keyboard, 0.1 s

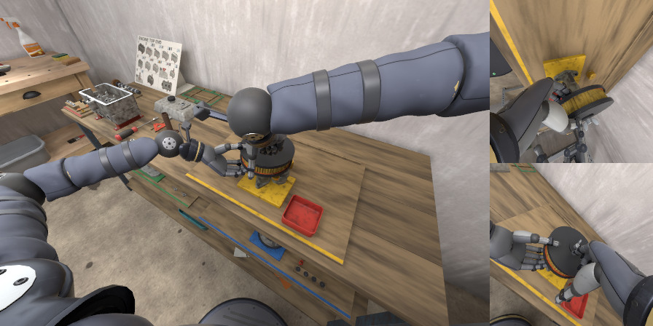R 37 333 334, 0 100 0, 38 0 92, 66, tips 15 -8 124, 17 101 126, 6 44 75, -10 40 67, -22 39 60. L 7 377 403, 98 -17 10, -17 -98 -2, 42, tips 15 -19 124, 21 -76 125, 4 -76 125, -13 -75 121, -27 -73 110. Base. Camera 540, 0 72 69, 100 0 0

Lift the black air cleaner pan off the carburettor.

R> d10 w5 x1 L> x15
